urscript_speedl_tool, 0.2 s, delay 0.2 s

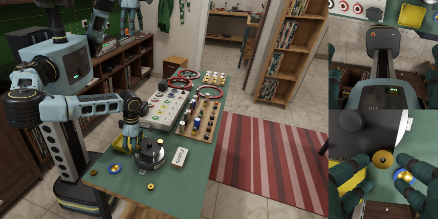R -113 576 577, 0 100 0, -20 0 -98, 30, tips 18 -23 131, 19 23 131, -19 22 131, -19 -22 131. L -129 171 852, 0 100 0, -19 0 -98, 112, tips 19 66 131, 19 -66 131, -19 -66 131, -19 66 131. Base. Camera 680, 2 56 83, 100 -3 0

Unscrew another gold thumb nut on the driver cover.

speedl(in_tool([0.009, -0.040, 0.004, 0.01, 0.01, 2.14]), a=5) # right
rq_move(207) # right
set_thumb([0.000, 0.012, 0.000]) # right
set_index([0.000, -0.009, 0.000]) # right
set_middle([0.000, -0.014, 0.000]) # right
set_ring([0.000, 0.012, 0.000]) # right
speedl(in_tool([0.000, 0.000, 0.000, 0.00, 0.00, 0.00]), a=5) # left
rq_move(0) # left
set_thumb([0.000, 0.000, 0.000]) # left
set_index([0.000, 0.000, 0.000]) # left
set_middle([0.000, 0.000, 0.000]) # left
set_ring([0.000, 0.000, 0.000]) # left
set_base([0.000, 0.000, 0.00])
